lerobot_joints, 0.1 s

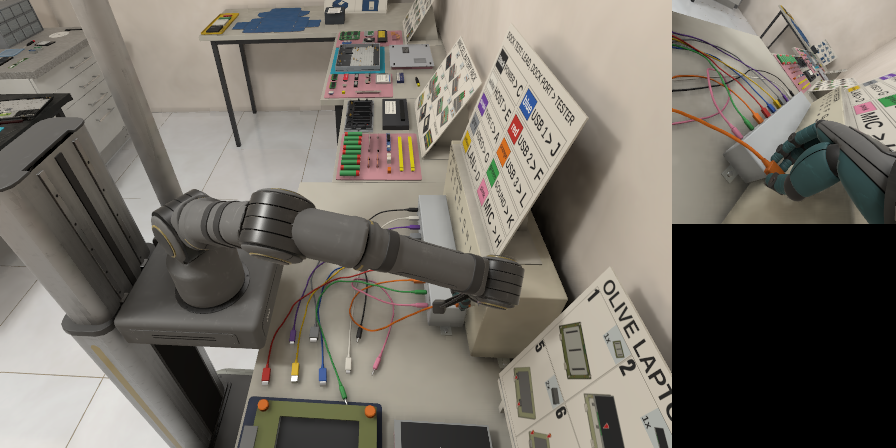R joints 37 58 41 68 5 68 -108, 551 -13 137, 8 3 -100, -7 100 2, 11, tips 13 27 104, 20 50 105, 5 50 105. Torso joints 586. Base. Camera 385 -504 776, -10 74 -67, 100 8 -5
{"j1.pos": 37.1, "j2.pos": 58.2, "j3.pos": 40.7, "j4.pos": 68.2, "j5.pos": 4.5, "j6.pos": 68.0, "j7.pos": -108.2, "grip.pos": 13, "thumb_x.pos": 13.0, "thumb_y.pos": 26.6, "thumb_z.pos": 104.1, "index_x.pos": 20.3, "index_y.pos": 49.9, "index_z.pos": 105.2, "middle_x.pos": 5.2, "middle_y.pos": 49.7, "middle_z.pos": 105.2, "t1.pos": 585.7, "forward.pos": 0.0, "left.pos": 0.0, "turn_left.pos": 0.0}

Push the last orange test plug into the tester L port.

{"j1.pos": 35.8, "j2.pos": 60.1, "j3.pos": 40.6, "j4.pos": 64.5, "j5.pos": 3.9, "j6.pos": 70.0, "j7.pos": -109.1, "grip.pos": 0, "thumb_x.pos": 14.8, "thumb_y.pos": 45.2, "thumb_z.pos": 97.1, "index_x.pos": 18.0, "index_y.pos": 41.4, "index_z.pos": 102.0, "middle_x.pos": 4.5, "middle_y.pos": 40.7, "middle_z.pos": 100.9, "t1.pos": 585.8, "forward.pos": 0.1, "left.pos": 0.0, "turn_left.pos": 0.0}
